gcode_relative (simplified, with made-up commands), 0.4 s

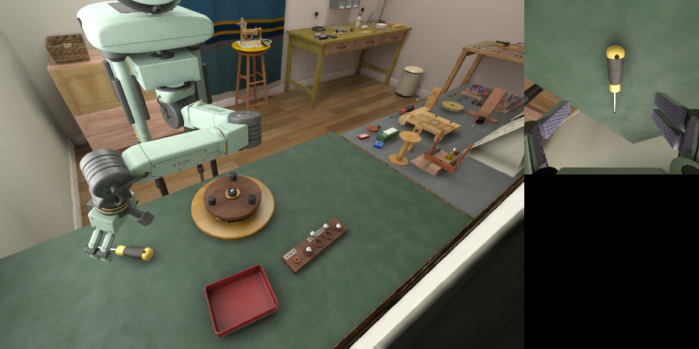R 594 -317 94, -27 -21 -94, 72 -69 -5, 120. Base. Camera 1083 -218 619, -61 43 -67, 56 83 2

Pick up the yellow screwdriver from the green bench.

G91 G1 X13.8 Y12.2 Z-15.5 A1.0 B-3.9 C0.5 S120.0
